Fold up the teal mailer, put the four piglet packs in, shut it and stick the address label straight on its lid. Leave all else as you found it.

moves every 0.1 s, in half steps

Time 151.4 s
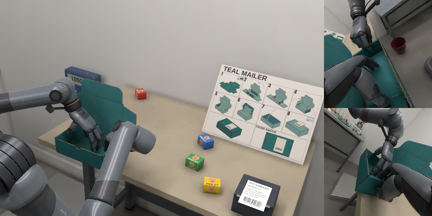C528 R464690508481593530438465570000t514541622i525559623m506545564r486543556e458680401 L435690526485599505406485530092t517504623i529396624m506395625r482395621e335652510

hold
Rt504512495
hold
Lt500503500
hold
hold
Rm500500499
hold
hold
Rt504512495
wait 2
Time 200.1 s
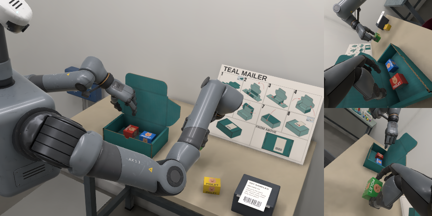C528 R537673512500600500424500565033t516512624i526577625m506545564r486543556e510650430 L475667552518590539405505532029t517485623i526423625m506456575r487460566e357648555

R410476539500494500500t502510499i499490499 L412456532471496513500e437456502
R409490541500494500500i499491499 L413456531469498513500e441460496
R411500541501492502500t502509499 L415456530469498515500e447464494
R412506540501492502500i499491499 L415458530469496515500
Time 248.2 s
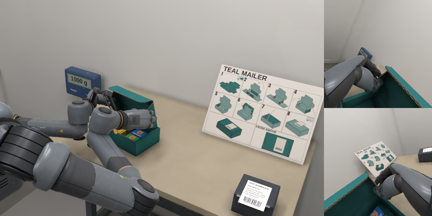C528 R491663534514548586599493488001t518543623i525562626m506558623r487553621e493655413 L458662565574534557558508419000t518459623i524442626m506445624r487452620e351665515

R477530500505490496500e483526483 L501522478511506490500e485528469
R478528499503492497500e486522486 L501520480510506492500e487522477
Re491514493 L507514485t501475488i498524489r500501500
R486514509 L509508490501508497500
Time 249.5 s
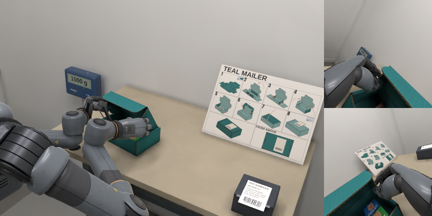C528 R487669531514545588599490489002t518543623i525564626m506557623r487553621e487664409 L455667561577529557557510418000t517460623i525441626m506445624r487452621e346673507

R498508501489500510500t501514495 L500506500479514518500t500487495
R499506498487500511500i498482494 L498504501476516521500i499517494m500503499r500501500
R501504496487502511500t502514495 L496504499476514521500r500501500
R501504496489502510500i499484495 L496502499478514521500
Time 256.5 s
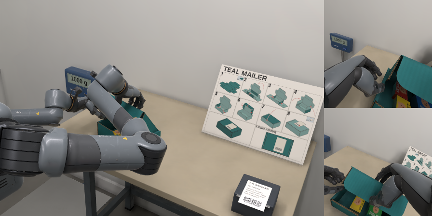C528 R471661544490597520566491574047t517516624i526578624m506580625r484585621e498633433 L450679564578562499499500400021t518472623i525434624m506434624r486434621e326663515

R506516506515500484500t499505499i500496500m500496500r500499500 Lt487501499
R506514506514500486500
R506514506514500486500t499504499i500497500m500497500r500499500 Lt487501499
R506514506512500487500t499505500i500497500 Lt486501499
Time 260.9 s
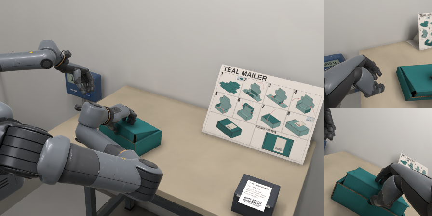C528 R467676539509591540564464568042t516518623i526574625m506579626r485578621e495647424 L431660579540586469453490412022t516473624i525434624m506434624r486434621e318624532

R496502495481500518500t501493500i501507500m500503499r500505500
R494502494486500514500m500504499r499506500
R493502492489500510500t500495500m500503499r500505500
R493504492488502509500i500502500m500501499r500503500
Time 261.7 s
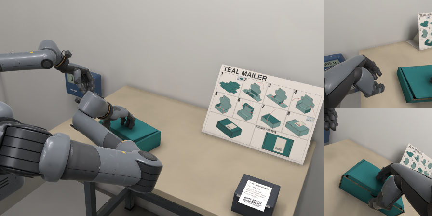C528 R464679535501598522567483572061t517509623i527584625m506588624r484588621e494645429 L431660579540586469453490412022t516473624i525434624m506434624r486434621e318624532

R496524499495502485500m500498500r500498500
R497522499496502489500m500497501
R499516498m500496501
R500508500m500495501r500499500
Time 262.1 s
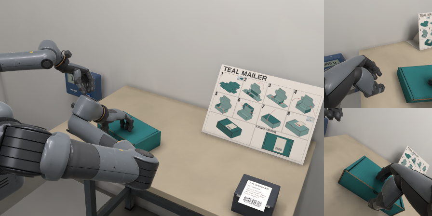C528 R463682535512598518567478571062t517508623i527585625m506589624r484586621e493646432 L431660579540586469453490412022t516473624i525434624m506434624r486434621e318624532

R500508500
Rm500494500
R499502498t500504500i500497500m500495500r500497500
R498478494t500510500i499491500m500491500r501491500e508486499
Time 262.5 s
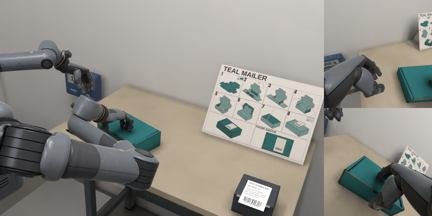C528 R463682535512598518567479571058t517510623i527583625m506586624r484584621e493646432 L431660579540586469453490412022t516473624i525434624m506434624r486434621e318624532

R503450486500498500500t500513500i499488500m500488500r501488500e516476492 L504500499503506501500t500497500i500502500m500503500r500504500
R527430469506496498500t500511500i499488500m500488500r501488500e531472461 L516502492515526499500t500495500i500504500m500505500r501506500
R554430451514492497500t500508500i499495500m500489500r500495500e544468422 L529506485526546495500
R575450443519488495500t500501500i500496500m500495500r500496500e546468392 L534508483531554493500t500495500i500504500m500505500r501506500
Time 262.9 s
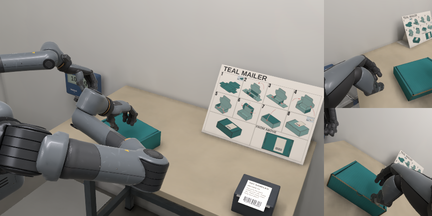C528 R471668527513596525563472573032t517523623i526571625m506571624r485572621e499640423 L435661577535589471433502425014t516468624i525437624m506439624r486439621e320625532

R588466443523484492500t500502500m500497500e538466369 L536508483533556492500t500496500i500504500m500505500
R591480446528482490500t500501500i500497500e524462360 L534508483533556492500t500496500i500504500
R593488445530480489500t500505499i500496499m500498500 L532508482533556492500t500499500i500501500m500501500
R594494443530480489500t499500500i500499500m500499500 L530508483533556492500t501495498i500502499m500501499
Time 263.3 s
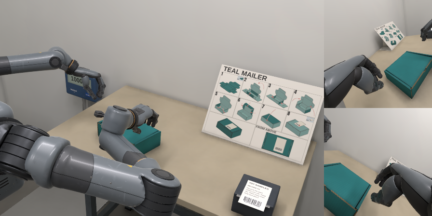C528 R490664518515589544552455573028t517524623i525568625m506569624r485570621e504631393 L442663574530593480412519457006t517465624i525441624m506443624r487443621e325628534

R592496442530480489500t500500501i500501500 L531508485532556495500t500499500i500502500m500500501
R587500441528482488500 L533510484532556495500t500497499m500501500
R582504439524486489500 L529510485530550494500t500495498i500503499m500502499
R573508438518490491500e456534420 L516506492518530496500t500501501i500500501m500500499
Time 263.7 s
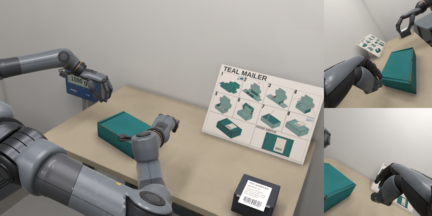C528 R511663504516575565537435566028t517524624i525569625m506569624r485570621e499627370 L449665571528596492404529503000t517460622i524444624m506444624r487443621e334632534

R567510438516492492500t500500499e441580430 Li500500501m500499500
R563512433514496493500
R565516426511502494500
R566514419508504493500
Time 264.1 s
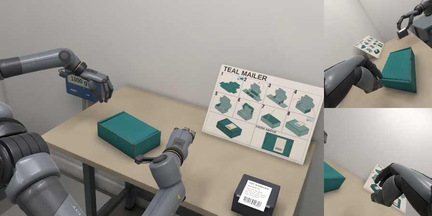C528 R525665488519567571532427560028t517524623i525569625m506569624r485570621e481651358 L449665571528596492404529505004t517463624i524443625m506443624r487443621e335632534

R564514413510504492500 L502500499
R563514409510506492500
R560512413510506492500
R559512415509506490500 L498500501
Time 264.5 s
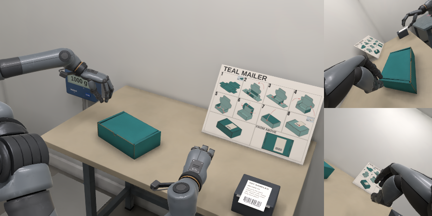C528 R537667471525562574530422555028t517524623i525569625m506569624r485570621e460670360 L449665571528596492404529505004t517464624i524443625m506443624r487443621e335632535

R561512414507506491500
R561512414507504491500
R562512412507504491500
R562512414508506493500
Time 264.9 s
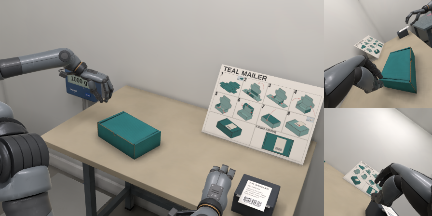C528 R552671449533555577525416549028t517524623i525569625m506569624r485570621e456674363 L449665571528596492404529505004t517464624i524443625m506443624r487443621e335632535

R562512414508506493500e507506519
R560512413507506491500
R560512413507506491500
R548508432506506494500
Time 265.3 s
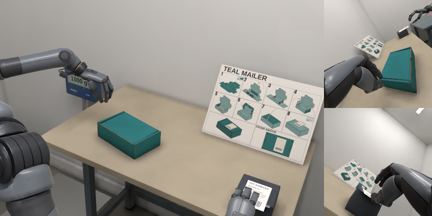C528 R564673432539548578522413543028t517524623i525569625m506569624r485570621e459674366 L449665571528596492404529505004t517464624i524443625m506443624r487443621e335632534

R523504468503502497500
hold
hold
hold
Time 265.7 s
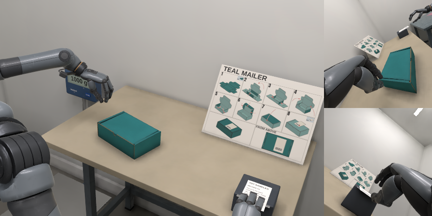C528 R567674428540547579521412542028t517524623i525569625m506569624r485570621e461673366 L449665571528596492404529505004t517464624i524443625m506443624r487443621e335632534

hold
R511516517
R520530537t500502500i500498500m500498500r500498500
R523532545500502500500m500499500
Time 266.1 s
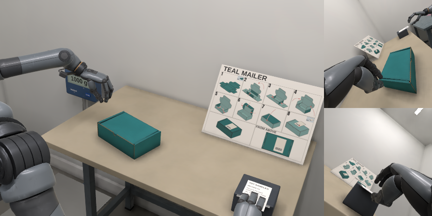C528 R569677432540547579521412542027t517525623i525568625m506568624r485569621e463674370 L449665571528596492404529505004t517464624i524443625m506443624r487443621e335632534

R522526543t500506499i500496499m500498499
R521514539t500499500i500499500m500499500r500499500
R519502534t500503500i500498500m500499500
R511500519t500499501i500501501m500500501
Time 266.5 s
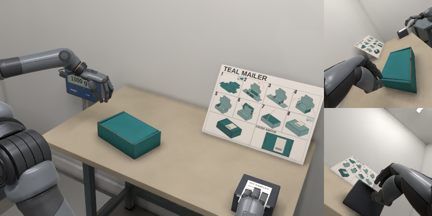C528 R574681442541547579521412541022t517528623i525565624m506567624r486567621e468674376 L449665571528596492404529505004t517464624i524443625m506443624r487443621e335632534

Rt500502500i500499500
Rt500499500i500502500
Rt500502500i500497500m500497500r500497500
Rt500503500i500495500m500494500r500495500
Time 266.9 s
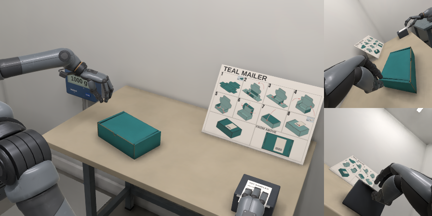C528 R574681442541547578522412542020t517529623i525565625m506565625r486566621e468674377 L449665571528596492404529505004t517464624i524443625m506443624r487443621e335632534

R500500500
Rt500504500i499494500m500494500r500495500
Ri500495500m500494500r500495500
Rt500503501i499495500m500494500r500495500
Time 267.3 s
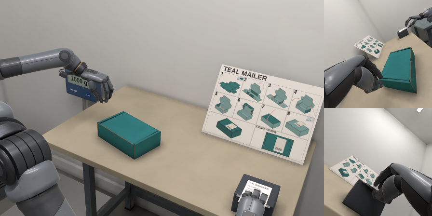C528 R574681442541547578522412542010t517532623i525559625m506559625r486560621e468674377 L449665571528596492404529505004t517464624i524443625m506443624r487443621e335632534

Rt500503501i499494500m500494500r500495500
Rt500504500i499494500m500494500r500495500
Rt500506500r500495500
Rt500507499m500498499r500496500
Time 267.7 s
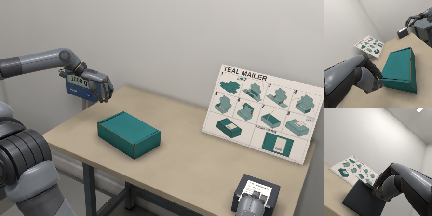C528 R574681442541547578522412542000t517536624i524553625m506553626r487553621e468674377 L449665571528596492404529505004t517464624i524443625m506443624r487443621e335632534

Rt500505498i500497498m500498498r501493500
Rt501507497i500494497m500496497
R500498500t501510496i499492497m500495497r500498499
R499488498t501511496i499494498m500496498r500497499
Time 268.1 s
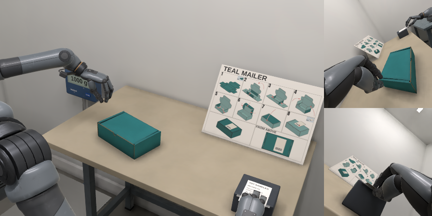C528 R574680442541547578521412542000t517537623i524551624m506552624r487550621e468674377 L449665571528596492404529505004t517464624i524443625m506443624r487443621e335632534

R496476495m500497499
R495470493r500498499
R495464491r500498499
R493452488t501508498
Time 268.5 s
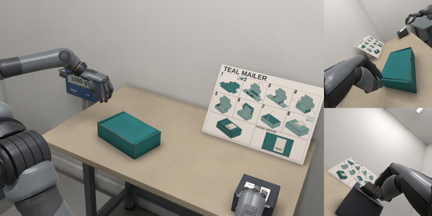C528 R573675441541547578522412542000t517539623i524551624m506552624r487548621e468673374 L449665571528596492404529505004t517464624i524443625m506443624r487443621e335632534

R493442486e496492476 L502500499
R489434487 L500500500
R490438489
R493462492
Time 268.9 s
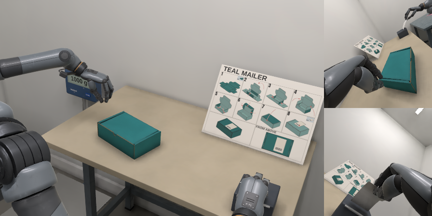C528 R572661437541547578522412542000t517539623i524551624m506552625r487547620e467671368 L449665571528596492404529505004t517463624i524443625m506443624r487443621e335632535

R499486496
hold
L500500500
R494500506
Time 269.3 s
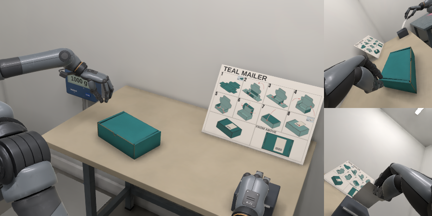C528 R572660437541547578522412541000t517539623i524551624m506552625r487547620e467670367 L449665571528596492404529505004t517463624i524443625m506443624r487443621e335632534

R467500533500502500500
R438502563500504500500 L506500498
R422500577500506500500 L535508485
R420500580500506500500e448528508 L567514474e550502503
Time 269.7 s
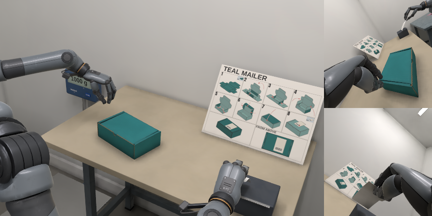C528 R558659450544547577523412541000t517539623i524551624m506552625r487547620e459674367 L454666569529596492404529505004t517464624i524443625m506443624r487443621e338632535

R424500578500506500500e453524512 L583518466e562502501
R425502576500504500500 L581516466
R423500576502504499500 L550510480
R420498578502506499500
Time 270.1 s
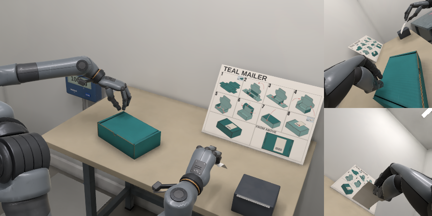C528 R542659467547547575525412539000t517539623i524551624m506552625r487547620e450679369 L468669563528596492404528505004t517463624i524443625m506443624r487443621e350633534

R418498579500506500500
R420498578500504500500 L496500499502500499500
R423500576500504500500
R425500576500506500500 L502500499
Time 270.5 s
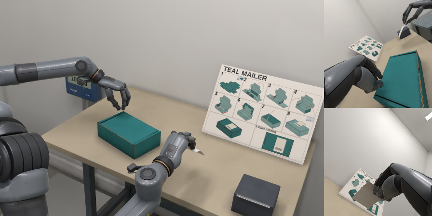C528 R525659484551547572527412538000t517539623i524551624m506552625r487547620e447680371 L468669563528596493404529505004t517463624i524443625m506443624r487443621e349633534

R424500578500506500500e530496506
R423500576500504500500e537496514
R423500575499506498500
R425500576499506498500
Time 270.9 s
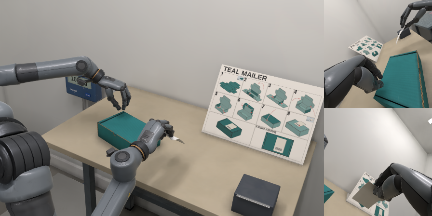C528 R508658501554547570528412537000t517539623i524551624m506552625r487547620e452681375 L468669563528596493404529505004t517463624i524443625m506443624r487443621e350633534

R424498578500506500500e494522566
R422498579500506500500e488520572
R423498576500506500500e478518576
R423500576500504500500e479514578
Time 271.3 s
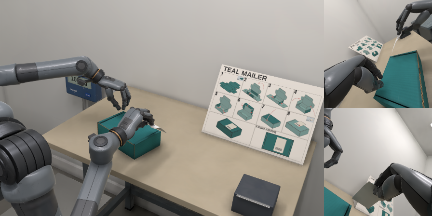C528 R491658519557547567530412536000t517539623i524551624m506552625r487547620e449685391 L468669563528596493404529505004t517463624i524443625m506443624r487443621e350633534

R423498576500504500500e500504577
R430500576500506500500t502508497m500496498e520494578
R446514581500506500500e540484581
R466524578500504500500e538482576
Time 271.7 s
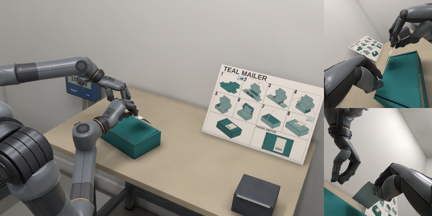C528 R478659534560547565531412534000t517538623i524551624m506551624r487547620e452684408 L468669563528596493404529505004t517463624i524443625m506443624r487443621e350633534

R483518548e520488548
hold
hold
R501498497
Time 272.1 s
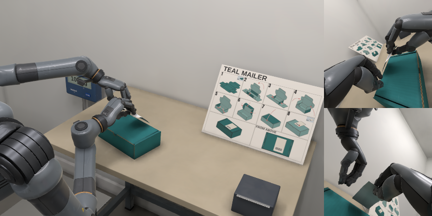C528 R476661540560547565532412534000t517538623i524551624m506551624r487547620e455683414 L468669563528596493404529505004t517463624i524443625m506443624r487443621e350633534

hold
hold
L500502500
R500500500 L500502500
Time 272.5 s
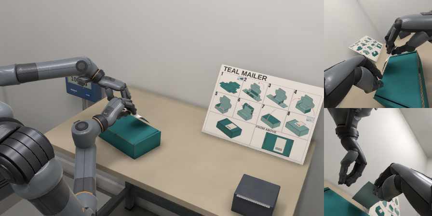C528 R476661540560547565532412534000t517538623i524551624m506551624r487547620e455683414 L468669563528596493404529505004t517463624i524443625m506443624r487443621e350633534

hold
hold
R499516496500502500500
R495532491
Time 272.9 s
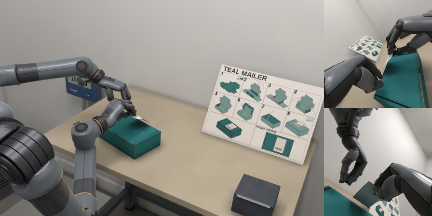C528 R476663540561547564532412534000t517538623i524551624m506551624r487547620e455683414 L468669564528596493404529505004t517463624i524443625m506443624r487443621e350634534

R489538487502500499500
R486536486503500497500
R486536486503500497500
R488538485
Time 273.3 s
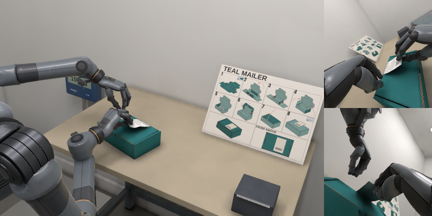C528 R473671537561544565530410532000t517538623i524551624m506551624r487547620e455683410 L468669564528596493404529505004t517463624i524443625m506443624r487443621e350634534

R491538486503500497500
R492536490503500497500
R496524495
hold
